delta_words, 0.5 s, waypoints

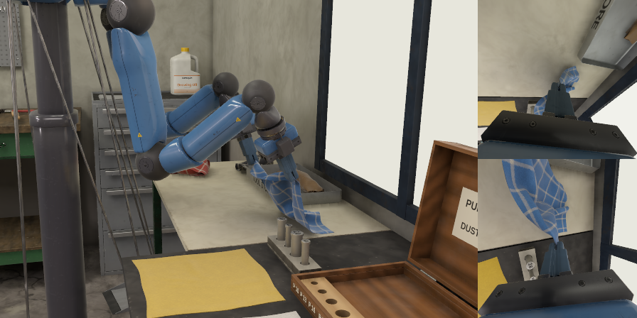R 132 323 1234, 38 88 28, 82 -46 34, 2. L 43 335 1437, 35 92 -19, 88 -26 39, 2. Base. Camera 1289, 0 23 97, 100 -1 0

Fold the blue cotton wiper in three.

R up 51 close 2 L up 52 tipaway 0 close 2 B500500500
